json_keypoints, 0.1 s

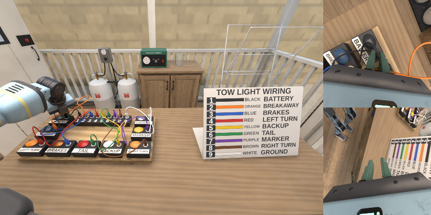R 420 -348 1111, 10 58 -81, 58 63 52, 21. L 541 676 932, 17 35 -92, 92 -40 2, 13. Base. Head 17 35. Camera 182 25 1362, 78 24 -58, 30 -96 0
{"right": {"points": [408.1, -417.6, 1207.9, 408.2, -360.9, 1100.2, 431.9, -335.0, 1121.7]}, "left": {"points": [520.9, 634.2, 1042.8, 556.0, 669.2, 932.3, 526.1, 682.2, 931.7]}, "base": [0.0, 0.0, 0.000], "head": [0.299, 0.619]}

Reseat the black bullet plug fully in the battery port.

{"right": {"points": [408.6, -416.6, 1208.8, 408.7, -360.0, 1101.0, 432.3, -334.1, 1122.5]}, "left": {"points": [521.8, 634.7, 1050.1, 553.3, 670.5, 939.2, 529.0, 681.0, 938.9]}, "base": [0.0, -0.2, 0.000]}
